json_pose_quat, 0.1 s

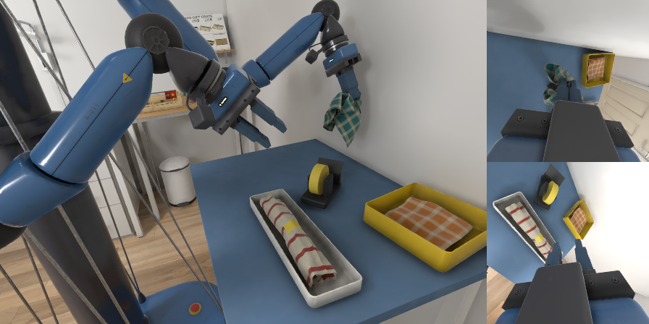R 426 -20 257, 66 29 -70, 72 4 69, 29. L 635 293 249, 33 -26 -91, 34 -87 37, 6. Base. Camera 452 -435 397, -17 89 -42, 98 15 -10
{"right": {"position": [0.426, -0.020, 0.257], "rotation": [0.169, 0.599, 0.699, 0.352], "gripper": 0.029}, "left": {"position": [0.635, 0.293, 0.249], "rotation": [0.165, 0.956, 0.200, 0.136], "gripper": 0.006}, "base": [0.000, 0.000, 0.000]}

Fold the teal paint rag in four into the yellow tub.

{"right": {"position": [0.426, -0.019, 0.257]}, "left": {"position": [0.651, 0.255, 0.248], "rotation": [0.168, 0.960, 0.183, 0.133], "gripper": 0.005}, "base": [-0.005, 0.010, 0.036]}
